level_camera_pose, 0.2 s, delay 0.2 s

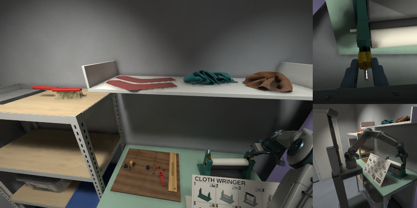R 607 585 517, 0 91 41, -100 0 1, 23. Base. Camera 808, 0 42 91, 100 0 0
R652646379500591541400500501023 B500500500

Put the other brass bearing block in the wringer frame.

R652649379500591541400500501000
